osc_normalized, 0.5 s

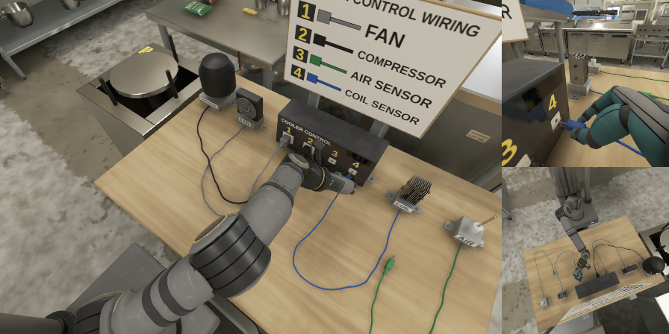R 650 -168 56, 69 -1 -72, -2 -100 0, 3, tips 13 27 104, 13 47 105, 6 38 53. Base. Camera 192 -204 706, 43 36 -83, 61 -79 -3

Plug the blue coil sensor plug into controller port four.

[0.029, -0.002, -0.001, -0.001, -0.001, -0.006, 1.00, 0.005, 0.007, -0.008, 0.000, 0.000, 0.000, 0.000, 0.000, 0.000, 0.000, 0.000, 0.000]
